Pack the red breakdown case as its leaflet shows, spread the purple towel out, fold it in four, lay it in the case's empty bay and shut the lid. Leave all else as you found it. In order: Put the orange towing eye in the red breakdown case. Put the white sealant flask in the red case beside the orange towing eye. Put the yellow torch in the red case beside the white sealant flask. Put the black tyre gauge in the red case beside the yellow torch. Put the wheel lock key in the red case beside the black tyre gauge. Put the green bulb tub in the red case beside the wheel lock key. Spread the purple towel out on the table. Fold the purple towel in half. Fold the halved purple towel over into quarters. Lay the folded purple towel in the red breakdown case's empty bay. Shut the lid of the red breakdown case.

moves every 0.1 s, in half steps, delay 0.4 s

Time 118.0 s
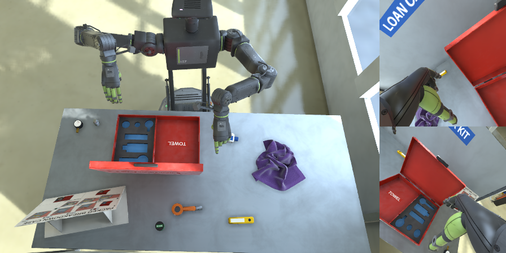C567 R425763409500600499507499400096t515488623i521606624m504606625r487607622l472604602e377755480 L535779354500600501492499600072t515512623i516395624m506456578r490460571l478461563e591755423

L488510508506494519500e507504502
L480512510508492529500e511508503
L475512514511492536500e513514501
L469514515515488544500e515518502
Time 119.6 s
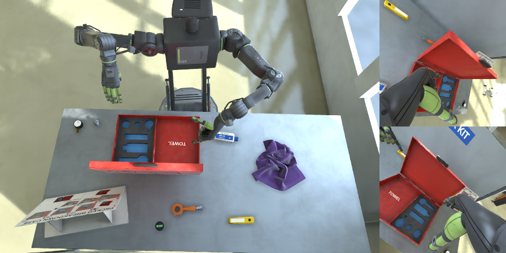C567 R425763409500600499507499400096t515488623i521606624m504606625r487607622l472604602e377755480 L510773363402514513497421561072t515512623i516395624m506456575r490460567l479461559e604768427

L580470452600464592500e531534527
L594490450602468593500e532534530
L604506449605472597500e530532531
L609524452603474597500
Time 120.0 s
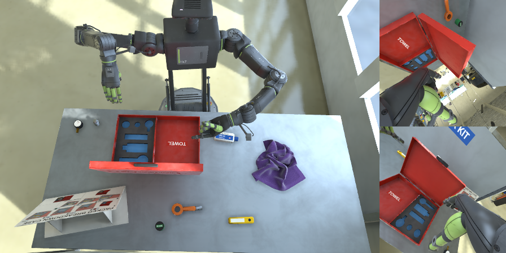C567 R425763409500600499507499400096t515488623i521606624m504606625r487607622l472604602e377755480 L518759355416455470545411507072t515512623i516395624m506456575r490460567l479461559e611775431

L612544455601474598500
L608558464598476601500
L603570476593476600500
R501498502 L597580489590476597500
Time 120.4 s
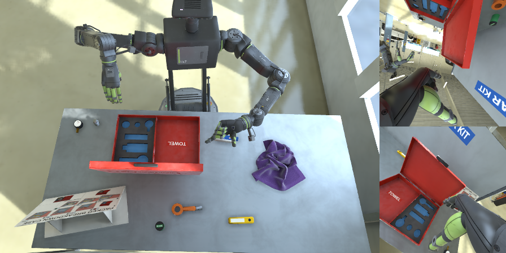C567 R425763409500600499507499400096t515488623i521606624m504606625r487607622l472604602e377755480 L540758341465460416593473474072t515512623i516395624m506456575r490460567l479461559e618782437

L587586498586476596500
L575588507579474594500
L566586518574474589500
L557584525568474584500
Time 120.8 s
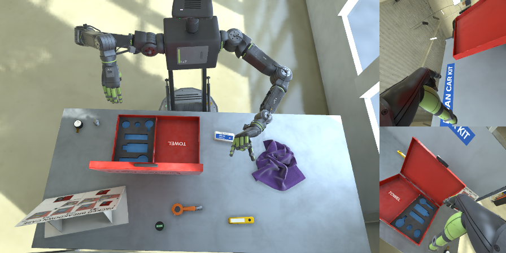C567 R425763409500600499507499400096t515488623i521606624m504606625r487607622l472604602e377755480 L565775333492518402583555504072t515512623i516395624m506456575r490460567l479461559e624788445

L550578529565472579500
L539572534560472572500e514502527
L531562535554474564500
L525556535548476557500
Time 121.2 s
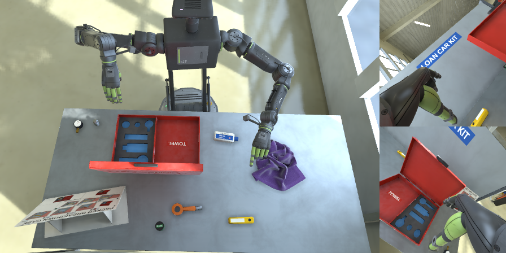C567 R425763409500600499507499400096t515488623i521606624m504606625r487607622l472604602e377755480 L580796335479564426527577558072t515512623i516395624m506456575r490460567l479461559e629791452

L518548534542478550500
L516540533537480541500
L510532528530482533500
L507524525524486526500
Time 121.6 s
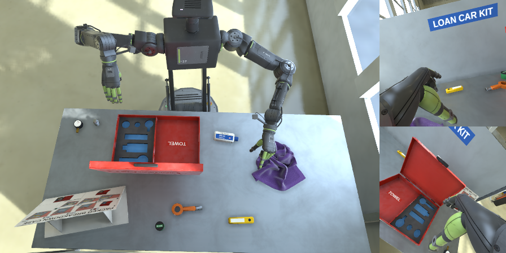C567 R425763409500600499507499400096t515488623i521606624m504606625r487607622l472604602e377755480 L588813343454574451478544587072t515512623i516395624m506456575r490460567l479461559e632792458

L506514519518490520500
L504508513512494513500
L500504506
hold
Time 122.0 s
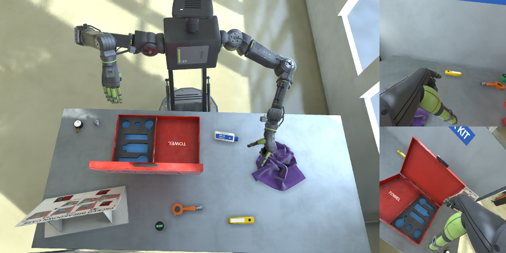C567 R425763409500600499507499400096t515488623i521606624m504606625r487607622l472604602e377755480 L590821350439570462456510589072t515512623i516395624m506456575r490460567l479461559e633793462

L501498502500500500500
hold
hold
hold
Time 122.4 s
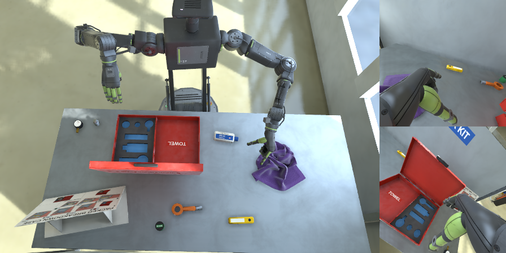C567 R425763409500600499507499400096t515488623i521606624m504606625r487607622l472604602e377755480 L591823352435567465452500588072t515512623i516395624m506456575r490460567l479461559e634793464

hold
L499496504
hold
L501496502
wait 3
B503503493
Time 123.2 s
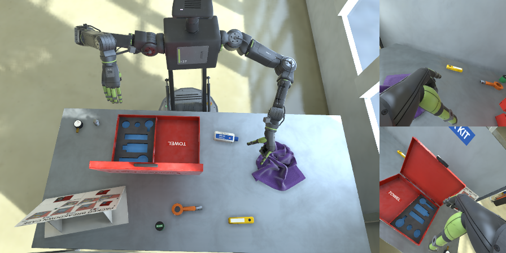C567 R425763409500600499507499400096t515488623i521606624m504606625r487607622l472604602e377755480 L591823352435567465452500588072t515512623i516395624m506456575r490460567l479461559e634793464

B508510479
B515517463
B520523450
B525528440
B527531434
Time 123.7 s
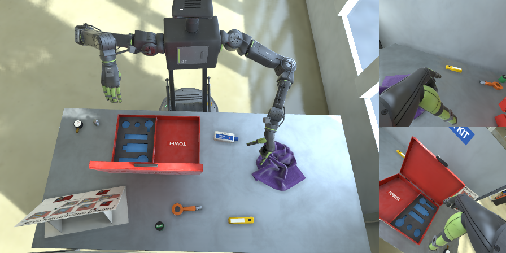C567 R424763410500600499506499400096t515488623i521606624m504606625r487607622l472604602e377755480 L589822351434567465453500589072t515512623i516395624m506456575r490460567l479461559e634793462

B529532431
B528530433
B525527438
B521523447
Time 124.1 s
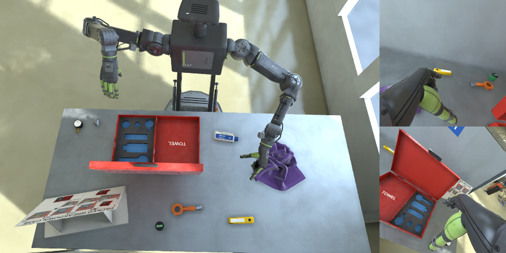C567 R422763415500600499490499401096t515488623i521606624m504606625r487607622l472604602e386754491 L576823330430567476468500595072t515512623i516395624m506456575r490460567l479461559e638793437

B516519460
B510512475
B504505490
hold
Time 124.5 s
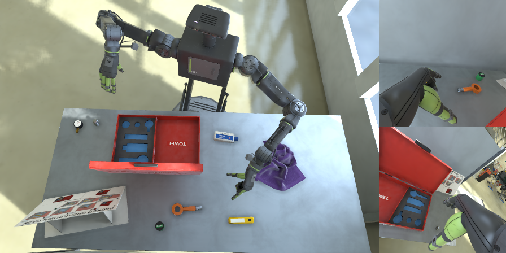C567 R421763422500600499470499405096t515488623i521606624m504606625r487607622l472604602e400755505 L554823308426567491488499599072t515512623i516395624m506456575r490460567l479461559e636793400

hold
hold
hold
hold
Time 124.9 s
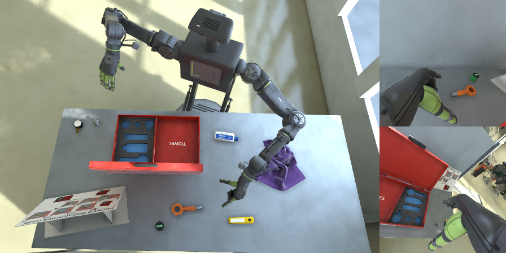C567 R421763424500600499464499407096t515488623i521606624m504606625r487607622l472604602e407755509 L546823302426567496494500600072t515512623i516395624m506456575r490460567l479461559e633793385

hold
hold
hold
L485504498t500495501i500505501
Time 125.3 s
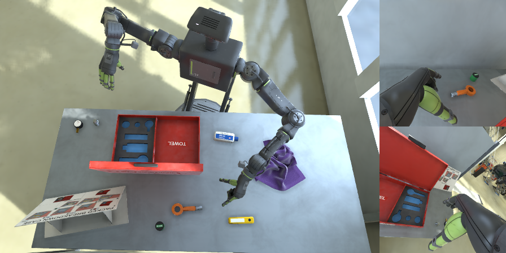C567 R420763425500600499464499407096t515488623i521606624m504606625r487607622l472604602e407755509 L546823303426567496494500600072t515512623i516395624m506456575r490460567l479461559e633793385

L468516491t500488501i500511501
L447530482t500487501i500513501
L428538473t500487500i500513500
L414544469t500488500i500513500
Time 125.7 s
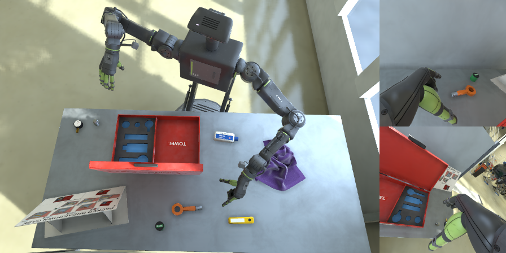C567 R420763424500600499464499407096t515488623i521606624m504606625r487607622l472604602e407755509 L546823303426567496494500600072t515512623i516395624m506456575r490460567l479461559e633793385

L408548468t500487500i500513500
L406548469t500497500i500502500
L408548468t500489500i500509500m500500498r500500498l500500499
L414548471t500497500i500505500m500500499r500500499l500499500e402518476
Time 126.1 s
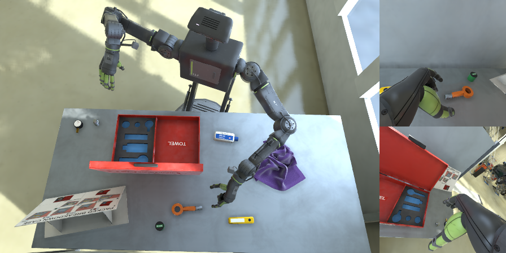C567 R420763424500600499464499407096t515488623i521606624m504606625r487607622l472604602e407755509 L532831298426567496494500600048t515497624i516411625m506456575r490460567l479461559e623798379

L428546475
L456540484t500498500i500503500l500500501
L479534493t501485498i501515498m500500498r500500498l500500499
L498518499t500498500i500499500m500500501r500500501l500501500
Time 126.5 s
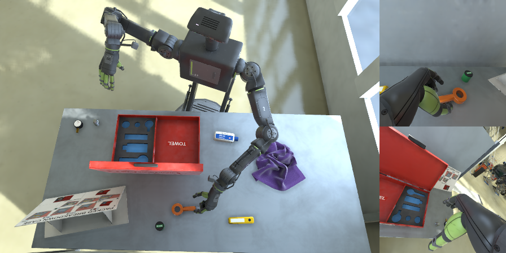C567 R420763424500600499464499407096t515488623i521606624m504606625r487607622l472604602e407755509 L512842291426567497495499600032t515486624i516421625m506456574r490460566l479461559e602805372

Li499496500r500500501
L502498501498500501500
hold
hold
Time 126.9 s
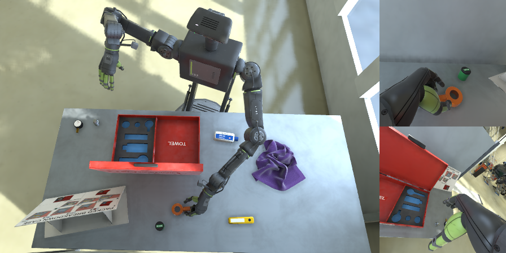C567 R420763424500600499464499407096t515488623i521606624m504606625r487607622l472604602e407755509 L502851288426567496494500600018t516477624i516432625m506456573r490460565l478461559e588808371

L501514502500498500500t500499500
L501532502t500494500i500505500m500500499r500500499l501499500
L501540502t500499500i500500501m500501500r501500500
L502534499t500493499i500506499m500500499r500500499
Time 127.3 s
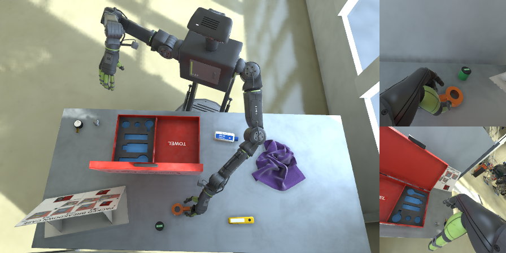C567 R420763425500600499464499407096t515488623i521606624m504606625r487607622l472604602e407755509 L503851288426567495494500600027t515482624i515424625m506456574r490460566l478461559e588809371

L502520501t500496500i500504500m500500501r500500501
Lt500489500i500512500r499500500
Lt500491500i500510500
Lt500492498i501508498m500500499
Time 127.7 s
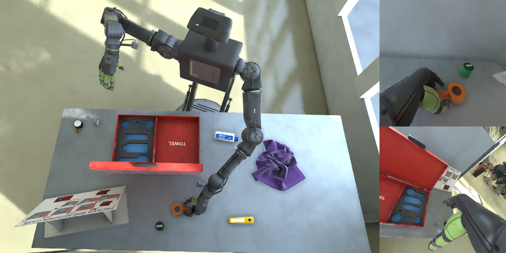C567 R420763425500600499464499407096t515488623i521606624m504606625r487607622l472604602e407755509 L502857288426567495494501600023t515479624i515426626m506457574r490460566l479461559e585811372

L503514503503498503500t502480493i503518493m500500497r500500498l499500499
Lt503469487i505528487r500500497l499500498
Lt504468486i505528487m500500497l500500498
L504510505t504467486m500500497r500500497l500500498
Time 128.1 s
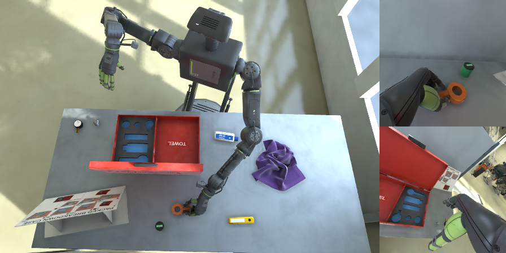C567 R420763425500600499464499407096t515488623i521606624m504606625r487607622l472604602e407755509 L502858288427568494494502600009t515471625i515436625m506457575r490460566l480460558e584811372

L504496505m500500497r500500497l500500498
L504476505i504525488m500500497l500500498
L507442502t501475488i504525488m500500497r500500497l500500498e526476490
L515408500499502502500t501481492i503519492m500500497l500499498
